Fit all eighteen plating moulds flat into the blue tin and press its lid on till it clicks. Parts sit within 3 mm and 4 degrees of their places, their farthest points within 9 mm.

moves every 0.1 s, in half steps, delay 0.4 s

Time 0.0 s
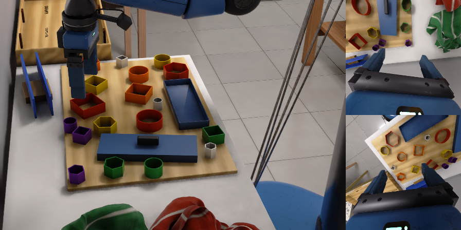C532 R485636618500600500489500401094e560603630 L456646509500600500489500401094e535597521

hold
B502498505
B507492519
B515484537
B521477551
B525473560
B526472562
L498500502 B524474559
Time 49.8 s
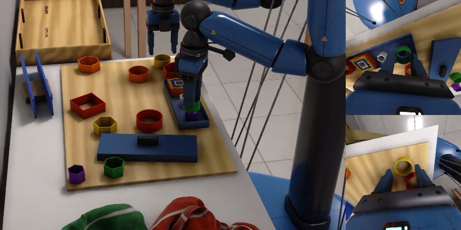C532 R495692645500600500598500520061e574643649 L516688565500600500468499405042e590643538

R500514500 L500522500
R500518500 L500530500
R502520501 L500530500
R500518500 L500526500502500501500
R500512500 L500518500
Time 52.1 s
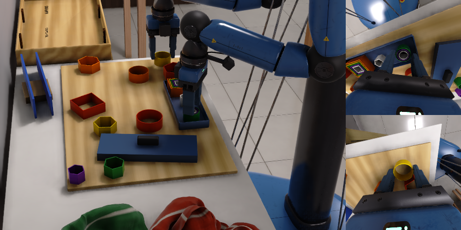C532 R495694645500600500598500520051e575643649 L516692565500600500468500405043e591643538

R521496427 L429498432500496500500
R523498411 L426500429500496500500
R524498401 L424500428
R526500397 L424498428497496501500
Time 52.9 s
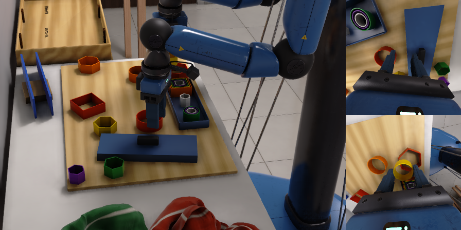C532 R500685625500600501598500520051e572643655 L493690544500600501472501404043e570644542

R526500395498502499500 L426500429499496502500
R526502397 L426500429497496501500
R525502399 L427500431497496501500
R523504411 L437502441500496500500
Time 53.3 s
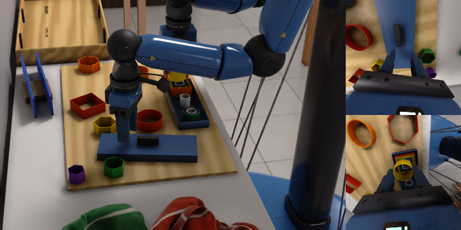C532 R506685603499600501598500520051e563644653 L476690528501600501475501403043e552640538

R519508426 L448504450500496500500
R512508449 L466506467
R507506471 L481504481
R504504489 L492502493
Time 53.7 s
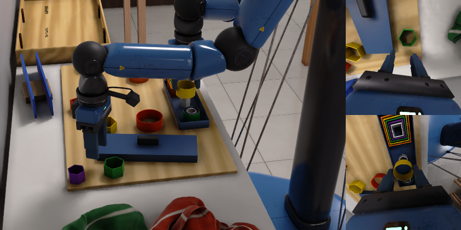C532 R513686577499600501598500519051e555644643 L458690510500600500478500402043e535632531

hold
hold
R500506500 L500504500
R500514500 L500510500
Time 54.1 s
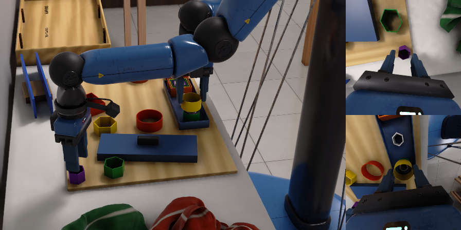C532 R516688566500600500598500519051e551643636 L450692502501600500480501402043e525625525

R500522500 L500516500
R500530500 L499520502
R501530503 L499522502
R501526503 L500520500
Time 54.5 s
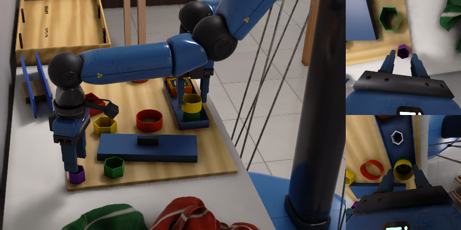C532 R516688565500600500598500519051e551643635 L449692502500600500480500402043e525625525

R500518500 L500514500
R501510498 L500508500499498502500
R500504500
L500500500500500500500
